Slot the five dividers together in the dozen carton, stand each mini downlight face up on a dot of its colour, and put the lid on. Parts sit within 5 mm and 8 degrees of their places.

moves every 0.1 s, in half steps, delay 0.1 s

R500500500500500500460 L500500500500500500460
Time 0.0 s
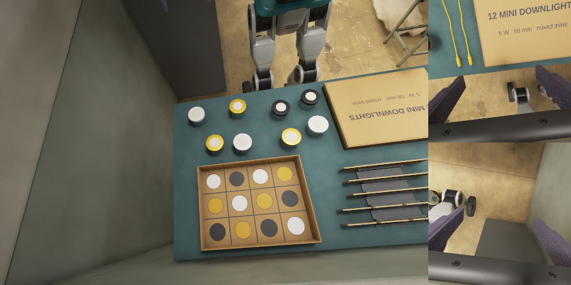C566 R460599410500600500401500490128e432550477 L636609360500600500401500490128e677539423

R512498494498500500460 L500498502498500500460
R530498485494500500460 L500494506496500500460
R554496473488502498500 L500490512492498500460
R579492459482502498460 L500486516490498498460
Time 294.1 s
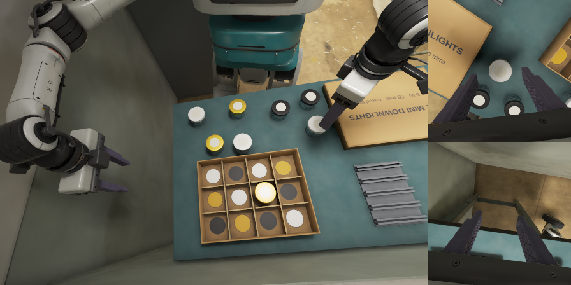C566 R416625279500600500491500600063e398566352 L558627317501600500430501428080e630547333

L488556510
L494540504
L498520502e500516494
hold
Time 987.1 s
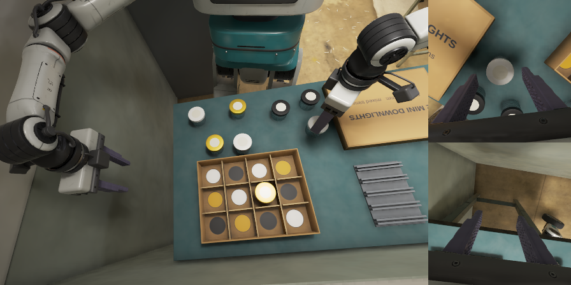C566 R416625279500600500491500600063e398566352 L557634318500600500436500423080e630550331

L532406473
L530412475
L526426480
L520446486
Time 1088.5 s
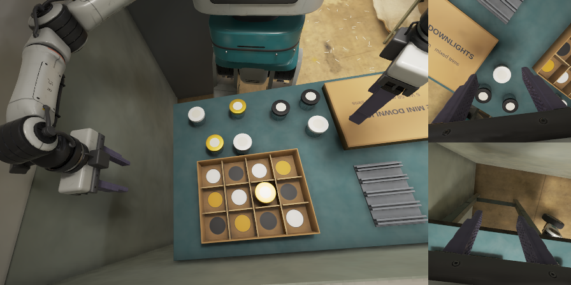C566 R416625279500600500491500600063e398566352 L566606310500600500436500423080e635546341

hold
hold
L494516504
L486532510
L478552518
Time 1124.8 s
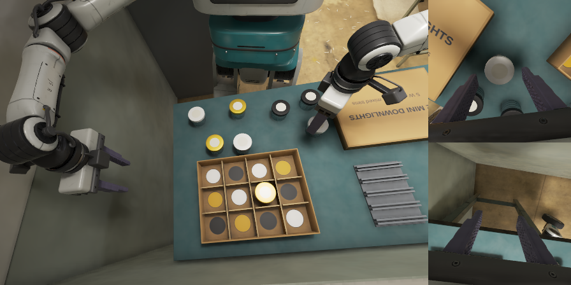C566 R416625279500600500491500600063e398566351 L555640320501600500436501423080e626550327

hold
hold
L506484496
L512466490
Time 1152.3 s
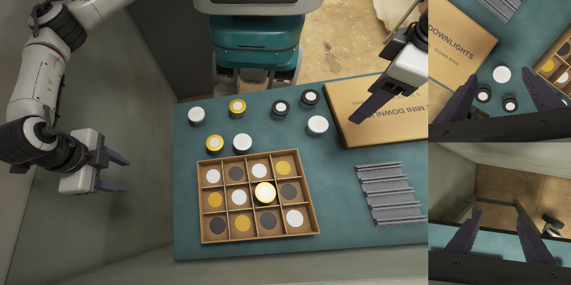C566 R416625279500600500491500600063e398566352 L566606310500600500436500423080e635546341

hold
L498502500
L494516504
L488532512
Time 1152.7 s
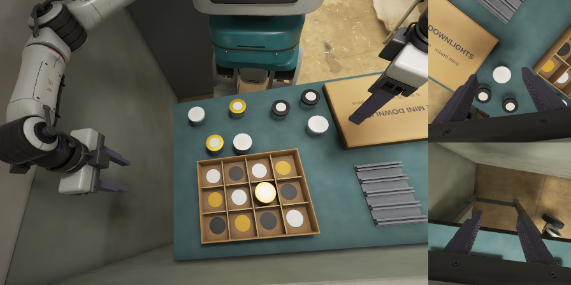C566 R416625279500600500491500600063e398566352 L566606310500600500436500423080e635545340

L478552518
L470570525
L466586529
L464592529e475504464
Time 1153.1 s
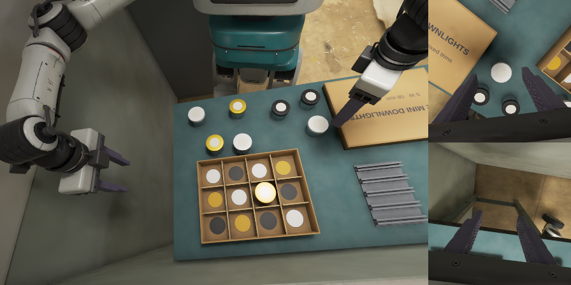C566 R416625279500600500491500600063e398566352 L561619315500600500436500423080e633547337

L470584525e473504464
L478572518e477512468
L488556510
L496540504
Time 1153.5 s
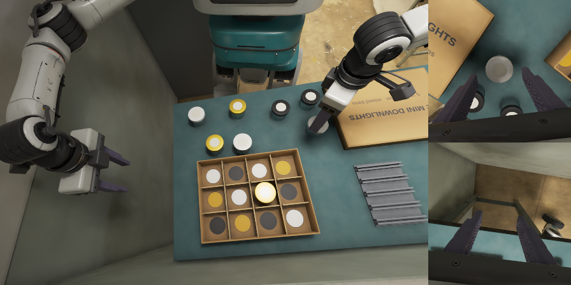C566 R416625279500600500491500600063e398566351 L555637320501600500436500423080e627548329

L498520502
hold
L500500500
hold
L502498498
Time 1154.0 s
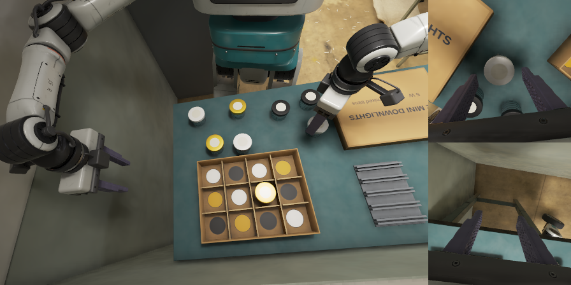C566 R416625279500600500491500600063e398566352 L555641320500600500436500423080e626550327

L506484496
L510468492
L516448486
L524430480
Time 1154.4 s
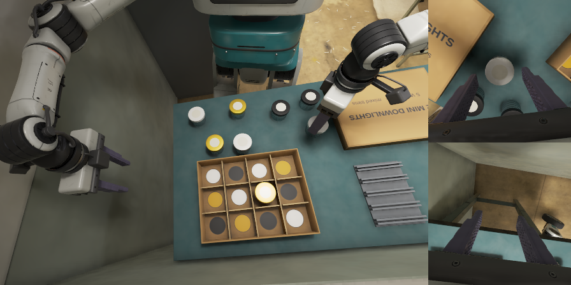C566 R416625279500600500491500600063e398566352 L556637319500600500436500423080e628550329

L530414475
L532406473
L530412475
L526424480
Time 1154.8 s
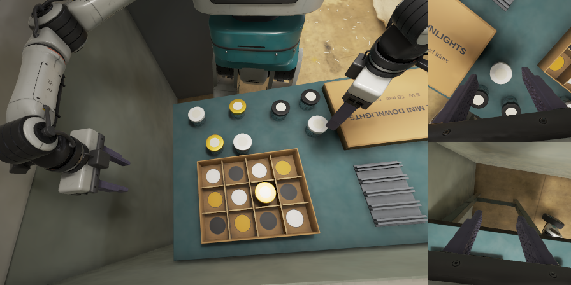C566 R416625279500600500491500600063e398566352 L562619314499600500436499423080e634549337

L518444484
L512464490
L506482496
hold
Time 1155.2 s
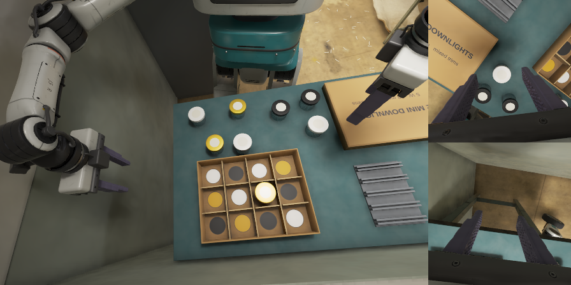C566 R416625279500600500491500600063e398566352 L566606311500600500436500423080e635547340

hold
hold
L494516504
L486534510e496498494
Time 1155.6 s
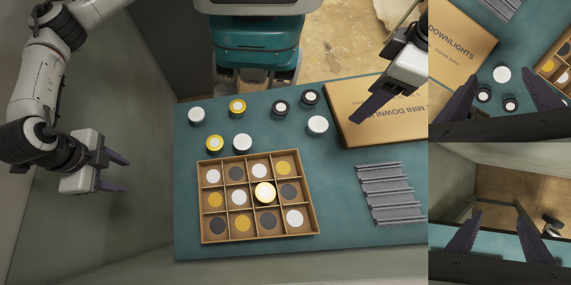C566 R416625279500600500491500600063e398566352 L566606310500600500436500423080e635547340

L478554518e492498490
L470570525
L466584529
L466592529
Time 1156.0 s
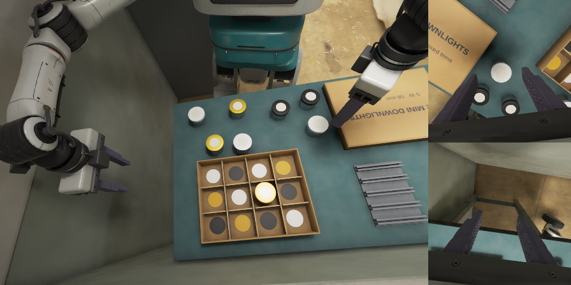C566 R416625279500600500491500600063e398566351 L561619315500600500436500423080e633547337

L470586525
L478574518e477510468
L488556510
L494538504
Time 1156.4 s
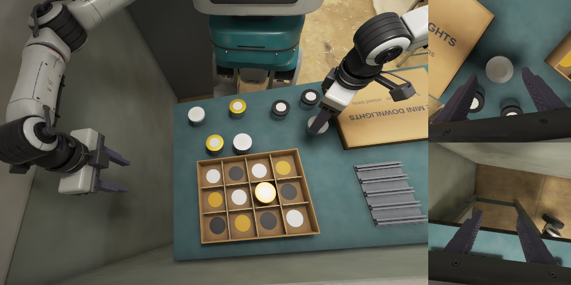C566 R416625279500600500491500600063e398566351 L555637319501600500436500423080e627550329

L498520500
hold
hold
hold
L504484496
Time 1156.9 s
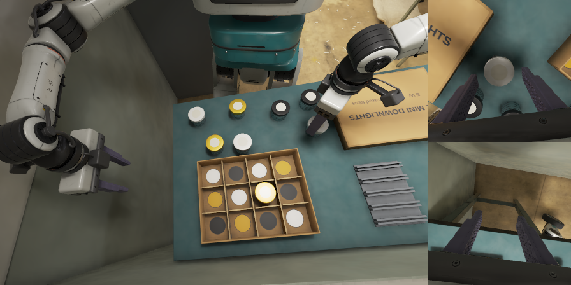C566 R416625279500600500491500600063e398566352 L555641320500600500436500423080e626551327

L510466492
L518446486
L524430480
L530416475
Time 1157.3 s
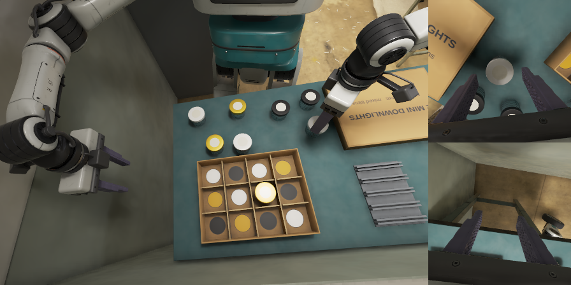C566 R416625279500600500491500600063e398566352 L557634318500600500436500423080e629550331

L532406473e521482536
L530412475
L526424480
L520446486
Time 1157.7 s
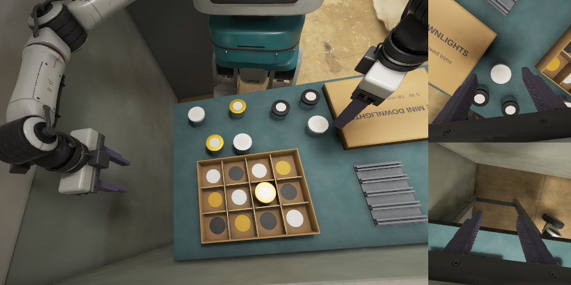C566 R416625279500600500491500600063e398566352 L563615313499600500436499423080e634548339

L512464490
L506482494
hold
hold
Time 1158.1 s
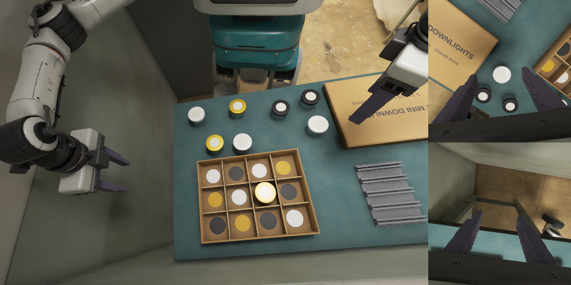C566 R416625279500600500491500600063e398566352 L566606310500600500436500423080e635547340

hold
hold
L494516506
L486532512
L476552518
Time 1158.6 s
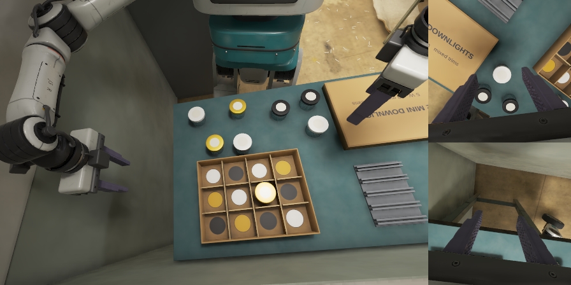C566 R416625279500600500491500600063e398566352 L566608311500600500436500423080e635547340

L468570525e488500480
L466586529e480502472
L466592529e475508464
L470586525e477512464
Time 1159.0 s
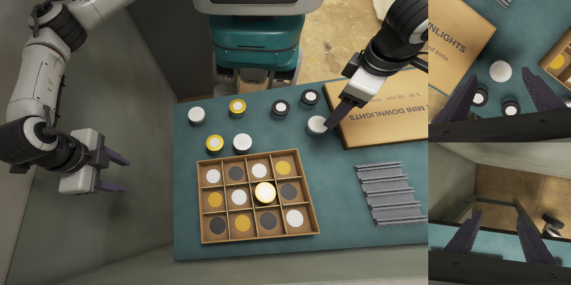C566 R416625279500600500491500600063e398566351 L559625316501600500436501423080e632547335

L478572518
L488554510
L494538504
L498520500
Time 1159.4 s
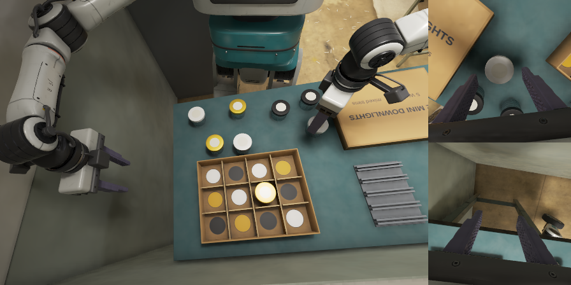C566 R416625279500600500491500600063e398566351 L555639320500600500436500423080e627550328

L500506500
hold
hold
L504484496
L510468490
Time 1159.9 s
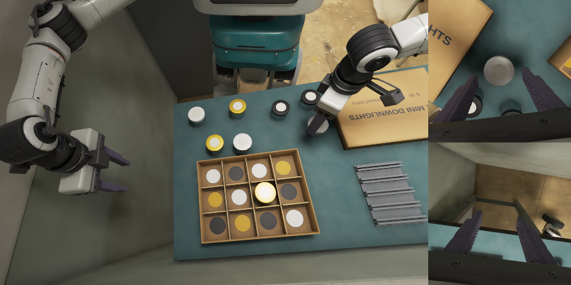C566 R416625279500600500491500600063e398566351 L555641320500600500436500423080e626551327

L518448486
L524430482
L530414475e525482540
L532406473
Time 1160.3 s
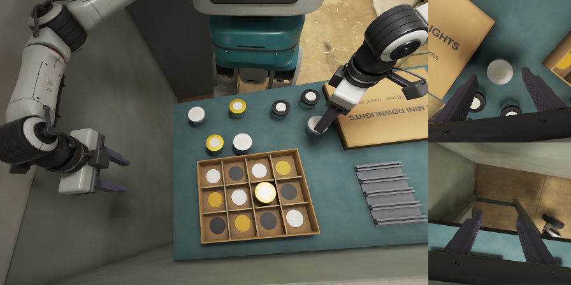C566 R416625279500600500491500600063e398566351 L558630317500600500436500423080e631550333

L530412475
L526424480
L520444484
L512464488
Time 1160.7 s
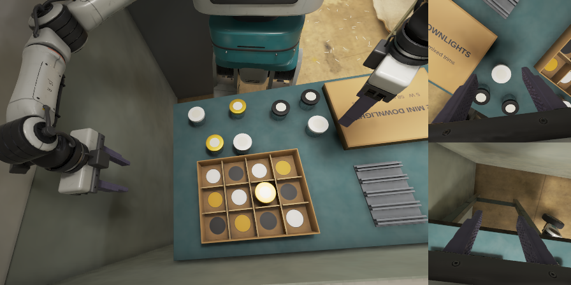C566 R416625279500600500491500600063e398566352 L565611312499600500436500423080e635547340

L506484494
L502494498
hold
hold
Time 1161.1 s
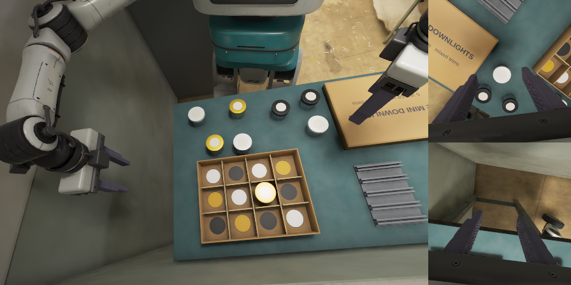C566 R416625279500600500491500600063e398566351 L566606310500600500436500423080e635546340

L494516506
L486534512
L478554518e492500488
L470570525e488500480
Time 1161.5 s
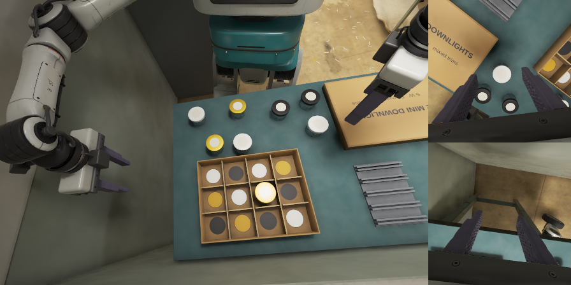C566 R416625279500600500491500600063e398566351 L565609311500600500436500423080e634547339

L466584529e479504470
L464592529e475508462
L470588525e477512464
L480574518
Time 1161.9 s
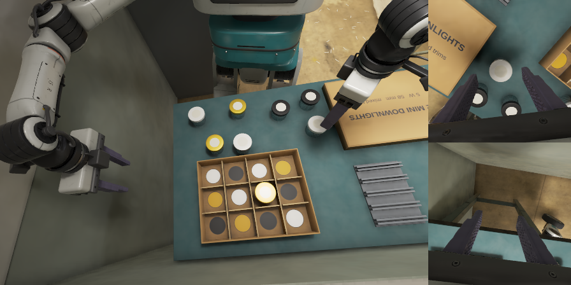C566 R416625279500600500491500600063e398566351 L558627317501600500436500423080e630547333

L488556510
L494538504
L498520502
hold
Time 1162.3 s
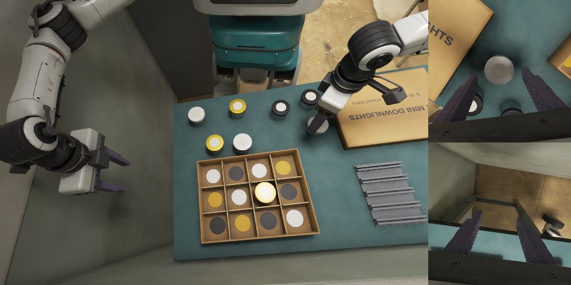C566 R416625279500600500491500600063e398566351 L555640320500600500436500423080e626550327

L500500500
hold
L502496498
L506484496
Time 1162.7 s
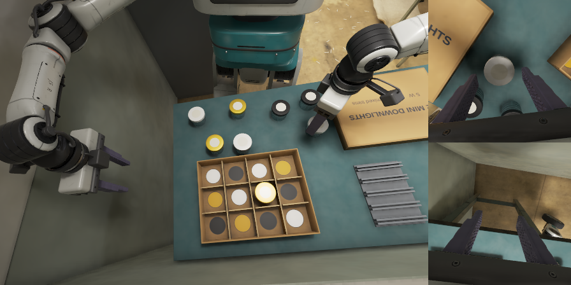C566 R416625279500600500491500600063e398566352 L555641320500600500436500423080e626551327

L510468492
L516448486
L524430480
L530414475e527484540
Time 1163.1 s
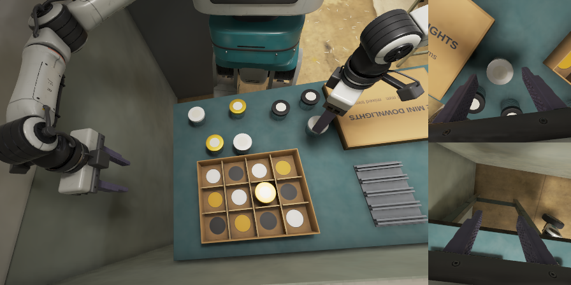C566 R416625279500600500491500600063e398566352 L558632317500600500436500423080e629550331

L532406473e521482536
L528412476e516486528
L526426480e508486520
L520446484e502490510
